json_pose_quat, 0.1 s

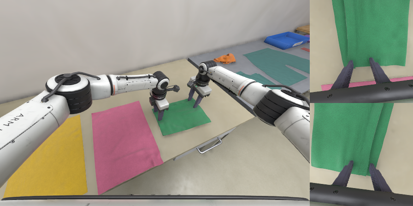R 619 -242 815, 3 1 -100, 92 39 3, 52. L 525 -17 816, 3 1 -100, -92 -38 -3, 52. Base. Head 0 50. Camera 146 0 1373, 64 0 -77, 0 -100 0
{"right": {"position": [0.619, -0.242, 0.815], "rotation": [0.010, 0.554, 0.833, 0.011], "gripper": 0.052}, "left": {"position": [0.525, -0.017, 0.816], "rotation": [0.012, -0.832, 0.555, -0.008], "gripper": 0.052}, "base": [0.000, 0.000, 0.000], "head": [0.001, 0.873]}

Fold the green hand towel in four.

{"right": {"position": [0.617, -0.243, 0.814], "rotation": [0.006, 0.554, 0.832, 0.009], "gripper": 0.061}, "left": {"position": [0.524, -0.019, 0.815], "rotation": [0.011, -0.832, 0.555, -0.008], "gripper": 0.061}}
